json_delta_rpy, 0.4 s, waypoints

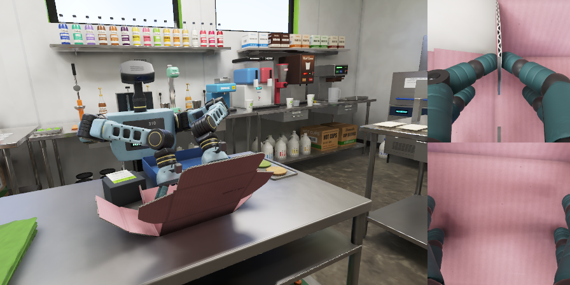R 678 -22 23, 45 5 -89, 12 -99 0, 112, tips 19 -66 131, 19 66 131, -19 66 131, -19 -66 131. L 704 120 64, 59 2 -81, 3 -100 0, 0, tips 19 7 131, 19 -7 128, -19 -32 131, -19 33 131. Base. Camera 1343 -209 390, -88 41 -24, 43 90 -5

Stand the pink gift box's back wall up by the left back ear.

{"right": {"position": {"x": 1.3, "y": -1.2, "z": -8.4}, "rotation": {"roll": -1.9, "pitch": -0.4, "yaw": 0.0}, "thumb": {"thumb_x": 0.0, "thumb_y": 0.4, "thumb_z": -0.1}, "index": {"index_x": 0.0, "index_y": -0.1, "index_z": 0.1}, "middle": {"middle_x": 0.0, "middle_y": -1.9, "middle_z": 0.8}, "ring": {"ring_x": 0.0, "ring_y": 17.0, "ring_z": 4.0}}, "left": {"position": {"x": -32.5, "y": -1.3, "z": -18.3}, "rotation": {"roll": -0.2, "pitch": 9.7, "yaw": 0.0}, "thumb": {"thumb_x": -0.5, "thumb_y": -9.3, "thumb_z": -4.2}, "index": {"index_x": 0.0, "index_y": 12.0, "index_z": -6.4}, "middle": {"middle_x": 0.0, "middle_y": -0.4, "middle_z": 0.0}, "ring": {"ring_x": 0.0, "ring_y": 0.7, "ring_z": -0.4}}, "base": {"forward": -0.1, "left": 0.0, "turn_left": 0.0}}
